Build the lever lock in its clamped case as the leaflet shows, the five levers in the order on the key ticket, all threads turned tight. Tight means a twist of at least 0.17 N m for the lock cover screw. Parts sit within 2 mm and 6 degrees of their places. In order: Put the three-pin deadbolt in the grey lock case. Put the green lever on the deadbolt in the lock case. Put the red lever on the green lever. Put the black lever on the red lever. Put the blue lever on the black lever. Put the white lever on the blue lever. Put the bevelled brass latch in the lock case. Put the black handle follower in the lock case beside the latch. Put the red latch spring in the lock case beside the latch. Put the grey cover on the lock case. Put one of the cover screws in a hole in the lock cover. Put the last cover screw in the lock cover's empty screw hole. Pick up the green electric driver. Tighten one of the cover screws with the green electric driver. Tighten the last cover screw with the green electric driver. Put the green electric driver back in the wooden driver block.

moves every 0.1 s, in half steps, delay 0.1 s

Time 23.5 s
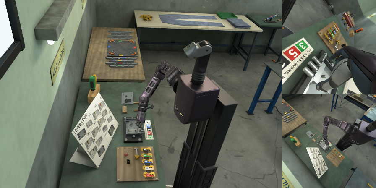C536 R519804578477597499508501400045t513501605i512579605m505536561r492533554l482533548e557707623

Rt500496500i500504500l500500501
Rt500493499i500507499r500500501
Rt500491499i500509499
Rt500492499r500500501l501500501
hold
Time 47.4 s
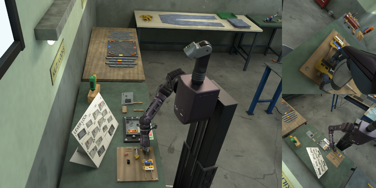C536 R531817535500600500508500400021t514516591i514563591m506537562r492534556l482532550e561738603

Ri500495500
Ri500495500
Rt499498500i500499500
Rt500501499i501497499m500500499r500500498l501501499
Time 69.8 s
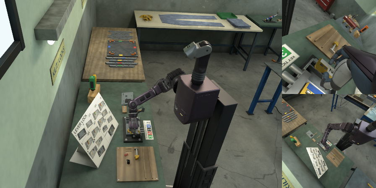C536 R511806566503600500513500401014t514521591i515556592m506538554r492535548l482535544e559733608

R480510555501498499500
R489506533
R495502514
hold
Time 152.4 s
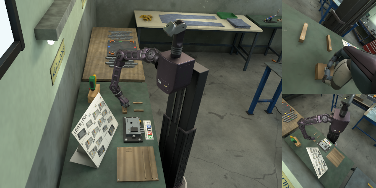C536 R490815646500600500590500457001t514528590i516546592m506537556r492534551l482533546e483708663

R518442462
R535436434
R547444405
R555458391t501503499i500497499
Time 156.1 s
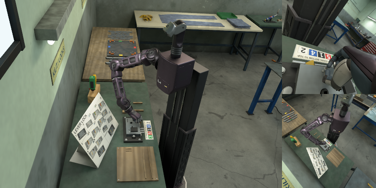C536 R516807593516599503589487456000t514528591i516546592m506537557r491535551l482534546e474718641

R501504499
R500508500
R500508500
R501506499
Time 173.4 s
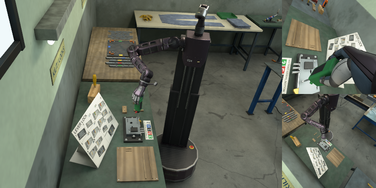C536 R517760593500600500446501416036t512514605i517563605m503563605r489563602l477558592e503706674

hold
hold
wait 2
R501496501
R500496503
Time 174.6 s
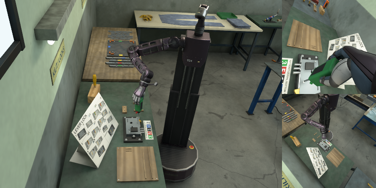C536 R517760593500600500446501416036t512514604i517563605m503563605r489563602l477558592e503706674

R504508501
R504510501500500503500
R504508501
hold
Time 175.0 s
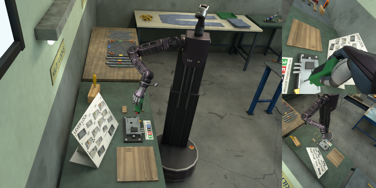C536 R517762593499600500446500416036t512514604i517563605m503563605r489563602l477558592e503707674

hold
R501498501
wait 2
R503502500
R503506500
R503512500
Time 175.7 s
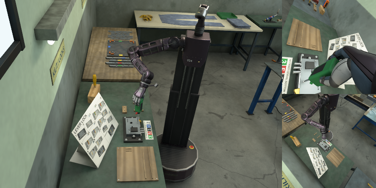C536 R517762593499600500446500416036t512514604i517563605m503563605r489563602l477558592e503707674

R501514501
R501514501
hold
R500516500
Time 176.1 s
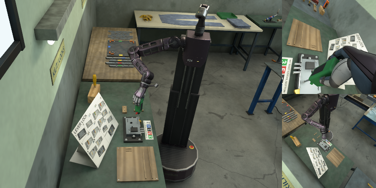C536 R518763593499600500447499416036t512514604i517562605m503562605r490563602l477558592e503708674

hold
Rt503533490i500482495m501490498r500495499
hold
hold
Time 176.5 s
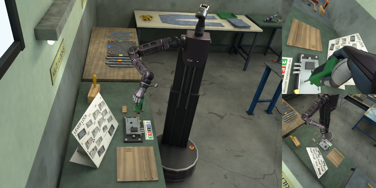C536 R517763593498600500447499415036t511513604i517562605m503562605r490563602l477558592e503708674

hold
R501516501
hold
Rt504533490
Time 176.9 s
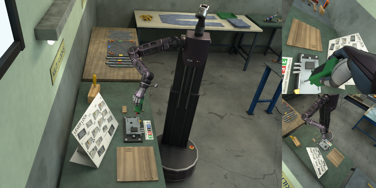C536 R517763593498600500447499416036t511513604i518562605m504562605r489563602l477558592e503708674

hold
hold
R501516501
hold
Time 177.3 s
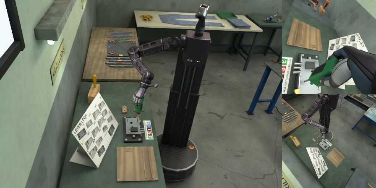C536 R517763593498600500447499415036t512513604i518562605m504562605r489563602l477558592e503708674

hold
Rt505534490
hold
R501516499
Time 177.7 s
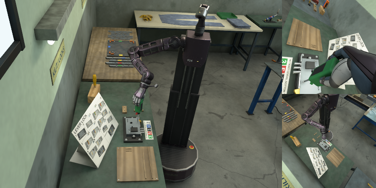C536 R517764593498600500447499415036t512513604i518562605m504562605r489563602l477558592e503708674

hold
hold
hold
R501516501
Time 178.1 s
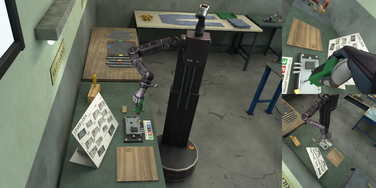C536 R517764593498600500447499415036t512513604i518562605m504562605r489562602l477558592e503708674

hold
hold
hold
hold
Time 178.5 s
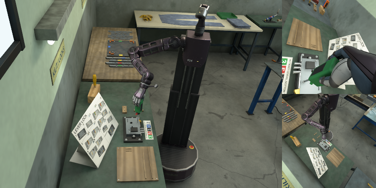C536 R517764593498600500447499415036t512513604i518562605m504562605r489562602l477558592e503708674

R503516500
hold
Rt511535489i499486496r499494498
Rt520536489i499489497r498492498
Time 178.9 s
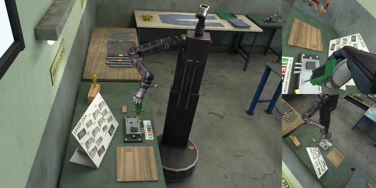C536 R518764593498600500448499415035t501512603i518558604m505562605r490567602l477558592e503708674

R497516503t522536489m498491498r498493498
hold
Rt523537488
hold
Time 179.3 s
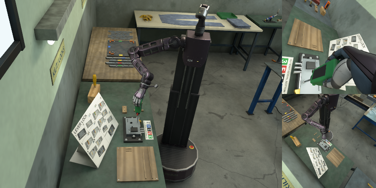C536 R518764593498600500448499414036t502513603i518558605m504563605r490568602l477558592e503708674

R499518501t524537487r498493499
hold
R500516500
hold
Rt522536488i498487497m499489497
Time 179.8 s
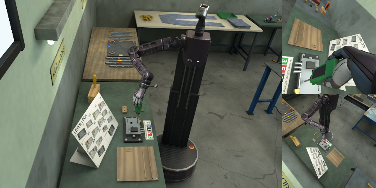C536 R517764593498600500449499414036t504513603i519559605m504564605r487568602l477558592e503708674

hold
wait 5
R501510501503492500500
R503502503501480499500
R503496503500470500500i498485496m498488497
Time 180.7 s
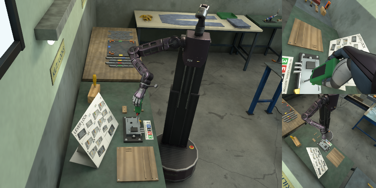C536 R517764593498600500450499413036t506513604i519560605m505564605r487567602l477558592e503707674

R506492503500468500500
R506488503500466500500
R506486503500466500500t515535487i498482495m499489497r502495499
R506486503500466500500
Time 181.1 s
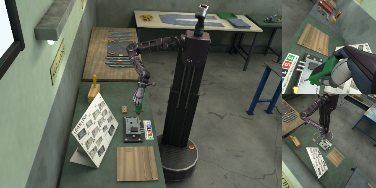C536 R517764594499600501471500404037t514514605i518562606m503563605r487564601l477558592e501702677

R506486503499470501500
R506488503499480499500t508533488m500491497r501497500
hold
R506488503t502532489i500479494r501498501
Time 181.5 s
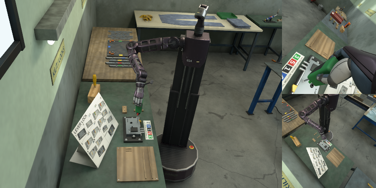C536 R517764594499600500492500400035t522515604i516563606m502562605r489561601l477558592e501699678

Rt500532489r501498500
hold
R504488504500498500500t500532489m501491497r501497500
R504490504500490500500t499532489
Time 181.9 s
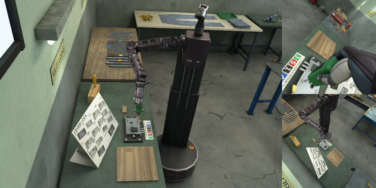C536 R518764594499600500493500400035t520515604i515563606m501562605r490560601l477558592e501699678

R504492504500484500500
R505500507501482501500t497531489r500497499
R502504504501486501500t496531489i502479494
R501502501500492500500t495532489m502492497r500497499
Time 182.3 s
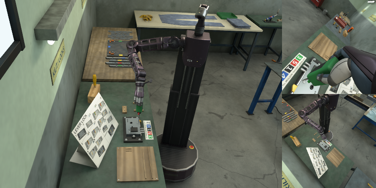C536 R518762594499600500501500400035t521515604i515563605m502561605r490559602l477558592e500697679

hold
Rt495532489
hold
hold
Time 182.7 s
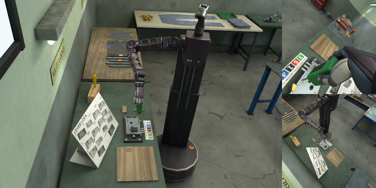C536 R518763594499600499505500400036t518515604i517563605m503562605r490560602l477558592e500697679

Rt496532489m501490497r500496499
R501486501
R503468500
R493458481500512503500i500481495
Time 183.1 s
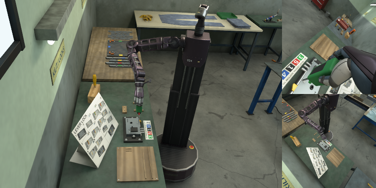C536 R518763594499600500505500400036t514514604i517562605m503562605r489562602l477558592e500697679

R476464449500532503500
R460478419502550504500
R452488403500560506500
R452498403500560506500
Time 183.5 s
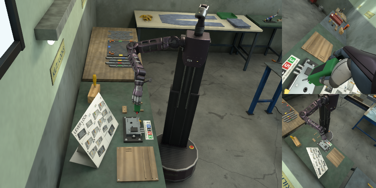C536 R514757587498600500488500401036t513514604i517562605m503562605r489562602l477558592e501701674

R460508416500554506500
R470516435502542504500
R479516454502530504500
R486512474500520503500
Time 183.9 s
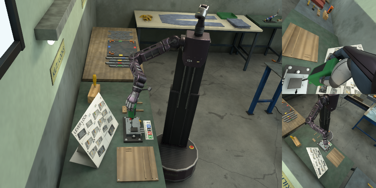C536 R505758570496600503455501411036t513514604i517562605m503562605r489562602l477558592e508713658

hold
R500500500
hold
R503496503499500501500
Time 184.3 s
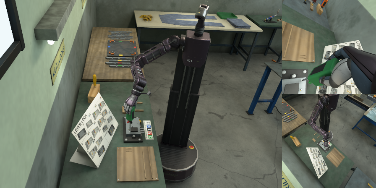C536 R503760567496600503447500415036t512514604i517562605m503562605r489562602l477558592e510715653

hold
hold
hold
hold
hold
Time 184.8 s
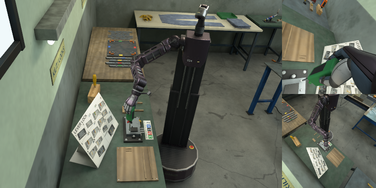C536 R503760567495600503447500415036t512514604i517562605m503562605r489562602l477558592e510716653

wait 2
R504500501500500503500
R507504501
R507508501
R506506503
R503502503
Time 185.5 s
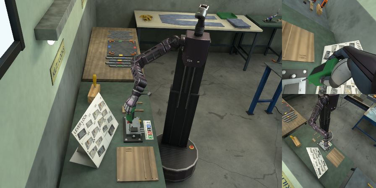C536 R503761567494600503447499415036t512514604i517562605m503562605r489562602l477558592e511716653

hold
hold
hold
R501502501
R501508501
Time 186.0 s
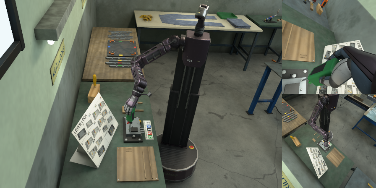C536 R503762567494600503447499415036t512514604i517562605m503562605r489562602l477558592e511716653

R503512503
R503516503
R501516501501500501500
R500518503
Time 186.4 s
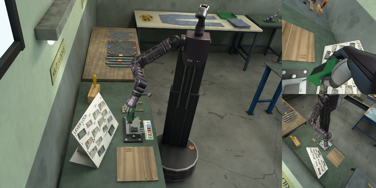C536 R503763567494600502447498415036t512514604i517562605m503562605r489563602l477558592e511717653

Rt502533490i500483496r500494498
R501516501
R501518501
hold
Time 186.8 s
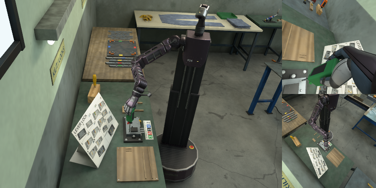C536 R503763567493600502447498415036t510513604i517561605m503562605r489563601l477558592e511717653

Rt505533490m500491498r499495499
hold
R501518501
hold
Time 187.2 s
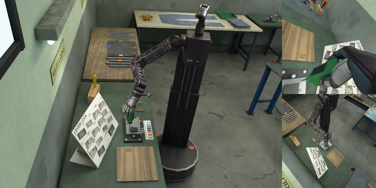C536 R503763567493600502447498415036t511513604i517561605m503562605r489563601l477558592e511717653

R503518503
R503518503
R501518501
R501518501
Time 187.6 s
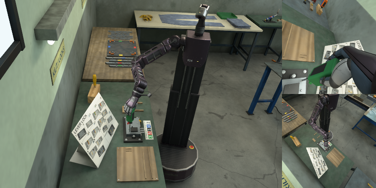C536 R503763567493600502447498415036t511513604i517561605m503562605r488563601l477558592e511717653

R501518501t505533490
hold
R501518501
R501520501
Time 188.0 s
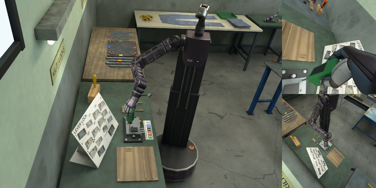C536 R503764567493600502447498415036t512513604i517562605m503562605r488563601l477558592e511717653

hold
hold
hold
hold
